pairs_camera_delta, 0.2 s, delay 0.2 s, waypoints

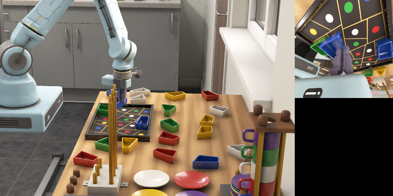R -94 8 1837, -3 94 33, 90 17 -40, 3. Base. Camera 678, 1 -95 -33

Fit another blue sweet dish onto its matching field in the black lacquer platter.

position x=+1 y=+2 z=-2 rotation rx=+0.0 ry=+1.4 rz=+0.5 grip=-3 | base forward=+0 left=-1 turn_left=+0.0
